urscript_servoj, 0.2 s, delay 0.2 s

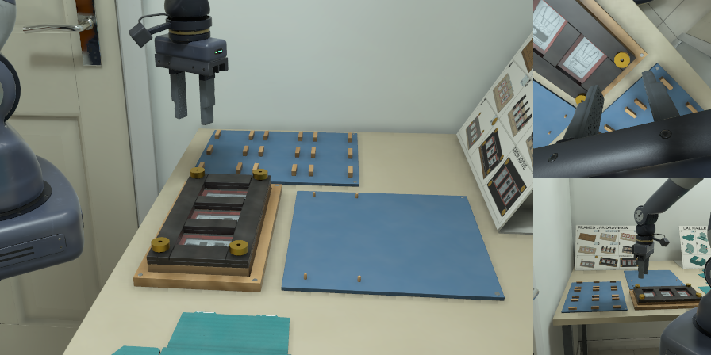R joints 1 17 112 0 52 155, 379 -5 143, -1 0 -100, -41 91 0, 45. Torso joints 492. Base. Camera -37 -962 480, 46 80 -40, 86 -50 -2
servoj([0.0155, 0.2902, 1.9510, -0.0004, 0.9084, 2.7094])
rq_move(151)
set_torso([0.492])
set_base([0.000, 0.000, 0.0000])

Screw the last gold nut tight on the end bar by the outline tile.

halt
